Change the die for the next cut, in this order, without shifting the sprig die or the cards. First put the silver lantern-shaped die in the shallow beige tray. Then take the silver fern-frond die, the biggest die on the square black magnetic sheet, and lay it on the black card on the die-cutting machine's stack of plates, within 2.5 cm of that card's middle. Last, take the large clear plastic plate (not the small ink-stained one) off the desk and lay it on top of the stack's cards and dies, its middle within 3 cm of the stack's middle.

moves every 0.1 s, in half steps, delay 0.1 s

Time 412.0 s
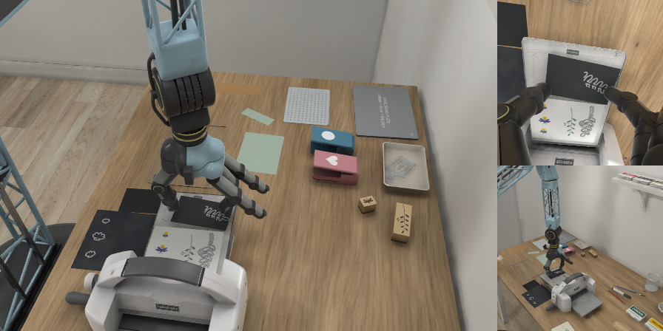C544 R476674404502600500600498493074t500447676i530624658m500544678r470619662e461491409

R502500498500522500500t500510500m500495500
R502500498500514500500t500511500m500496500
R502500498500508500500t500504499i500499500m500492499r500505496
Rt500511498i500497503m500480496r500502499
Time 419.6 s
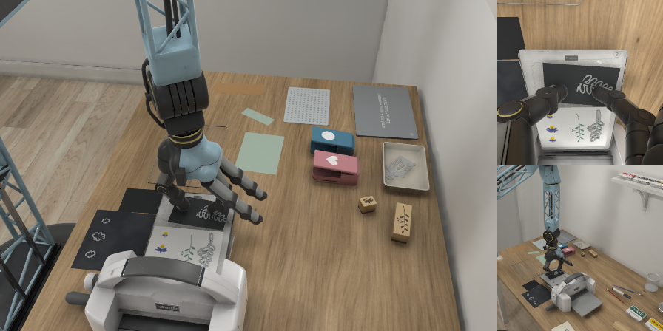C544 R474677405503600500599497484036t500469676i530623659m500528678r470623659e460493401

R500506500
hold
R500504500
hold
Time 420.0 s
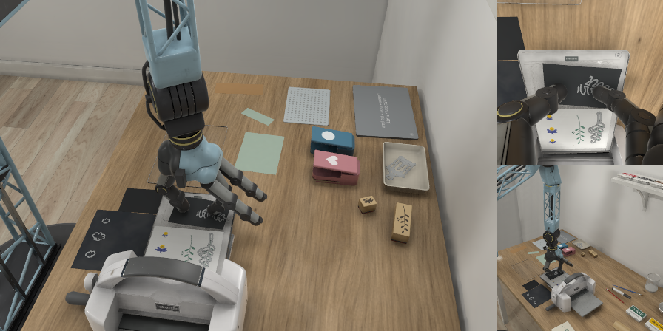C544 R474678405503600500599497484036t500469676i530623658m500528678r470623658e461494400

R500502500
R500504500
hold
R500500500
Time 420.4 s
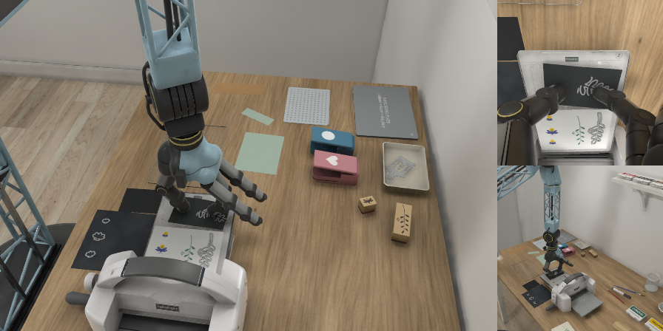C544 R474678405503600500599497484036t500469676i530623658m500528678r470623658e461494399

hold
hold
hold
hold
hold
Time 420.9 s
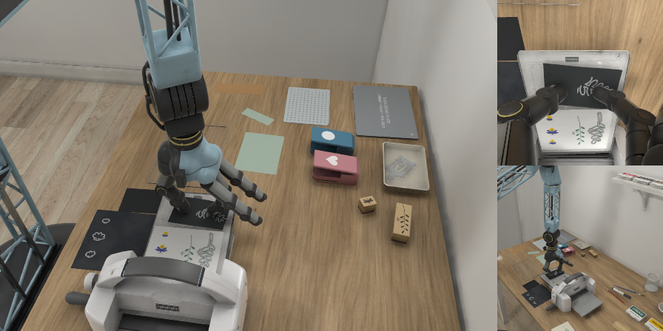C544 R474678405503600500599497484036t500469676i530623658m500528678r470623658e461494400

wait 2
R500502498498500498500t500499501
hold
Rt500498501m500503500
R500504502t500497501m500502500
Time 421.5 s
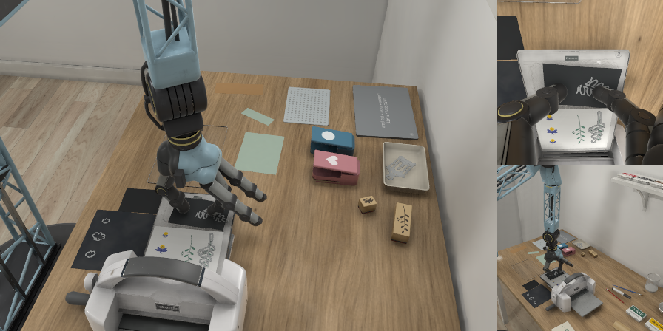C544 R474678405504600499599496484036t500469676i530623658m500528678r470623658e460494398

hold
Rt500496501
Rm500501500
Rt500493500m500502500
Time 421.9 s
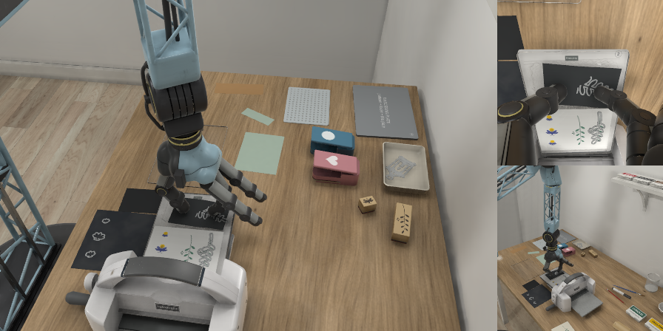C544 R474678405504600499599496484038t500469676i530623658m500530678r470623658e461494398

hold
R498502502t500493500m500502500
Rt500494501
Rt500493501m500503500
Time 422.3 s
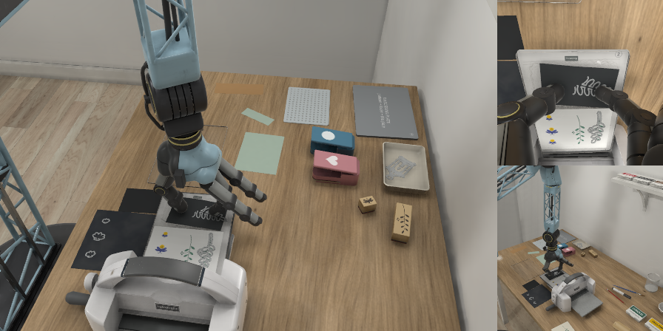C544 R474678405504600499599496484044t500465675i530623658m500532678r470623658e461494398

Rt500493501m500503500
Rt500492501m500505500
R498504502m500503500
hold
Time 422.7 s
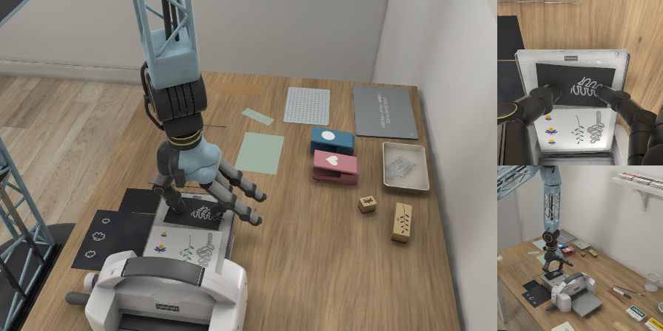C544 R474678405504600499599496484053t500460676i530623658m500536678r470623658e460494398

R498502502t500494500m500502500
Rt500494500
hold
hold
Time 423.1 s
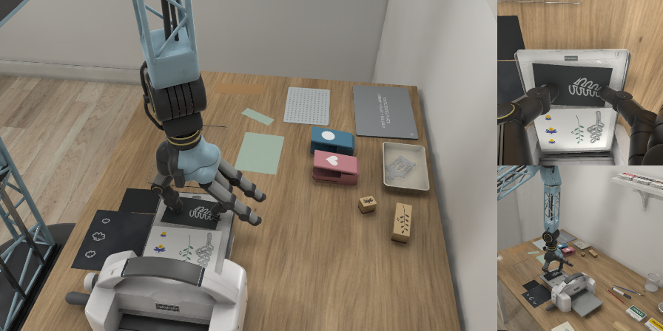C544 R474678405504600499599496484058t500456676i530623658m500538678r470623658e460494398

Rt500498501
Rt500499501m500501500
Rt500500501
Rt500501500
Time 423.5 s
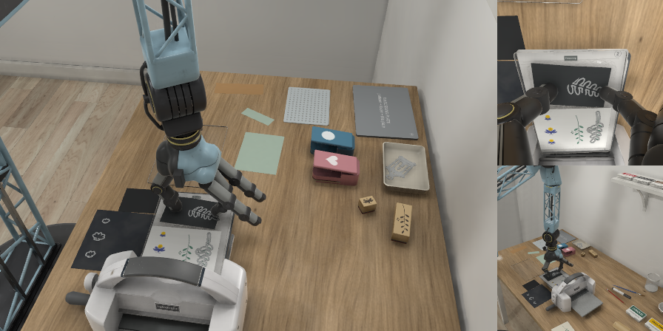C544 R473678405504600499599496484060t500455676i530623658m500538678r470623658e460494398

R500504502500500500500t500502500i500502498
Rt500502500
Rt500502500
Rt500503500
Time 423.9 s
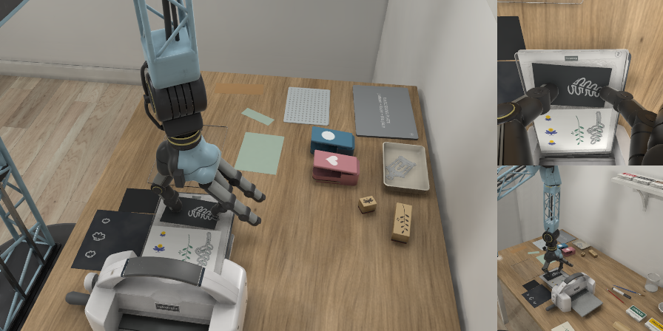C544 R473678405503600499599497484059t500456676i530623659m500539678r470623658e461494399

Rt500503500
Rt500503500
Rt500503500
Rt500504500
R502502500500500500500
hold
